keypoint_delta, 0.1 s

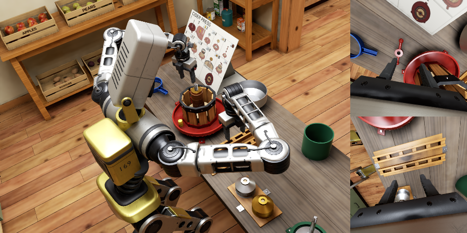R 82 985 888, 0 100 1, 88 0 48, 60. L -94 990 1277, 4 100 4, 75 0 -66, 59. Base. Camera 1139, -11 69 71, 99 16 0

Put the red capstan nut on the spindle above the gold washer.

R500500500 L477541517493501493493500493 B500500500
